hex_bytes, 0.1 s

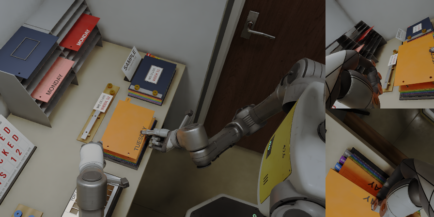R 11 1056 614, -93 18 32, 19 98 3, 0, tips 18 45 133, 18 56 135, 7 49 68, -12 47 60. L -135 968 458, -5 96 26, 20 27 -94, 0, tips 25 -68 94, 24 -58 110, 6 -43 69, -11 -41 63. Base. Camera 1128, 6 82 57, 100 -8 0

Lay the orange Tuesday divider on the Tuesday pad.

7FB82880A800800800FFF8008008008008008008008008008008008007FB802802800800800FFF8007E87F3800800800800800800800800800800800800
